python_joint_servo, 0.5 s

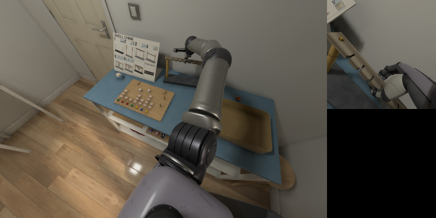R joints 152 72 -15 50 108 35 -140, 367 -738 1010, 4 -4 -100, 36 -93 5, 26, tips 12 20 104, 20 58 105, 5 58 105, -8 36 47. Torso joints 833. Base. Head -55 58. Camera 90 -60 1492, 30 -43 -85, -82 -57 0
arm.servo_j([2.650, 1.257, -0.256, 0.873, 1.882, 0.611, -2.448])
arm.gripper.move(0.026)
arm.move_thumb(0.012, 0.020, 0.104)
arm.move_index(0.020, 0.058, 0.105)
arm.move_middle(0.005, 0.058, 0.105)
arm.move_ring(-0.008, 0.036, 0.047)
torso.move(0.833)
base.move(0.000, 0.000, 0.000)
head.move(-0.961, 1.011)

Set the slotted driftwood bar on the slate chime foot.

arm.servo_j([2.630, 1.260, -0.242, 0.869, 1.881, 0.606, -2.445])
arm.gripper.move(0.030)
arm.move_thumb(0.012, 0.017, 0.104)
arm.move_index(0.020, 0.060, 0.105)
arm.move_middle(0.005, 0.061, 0.105)
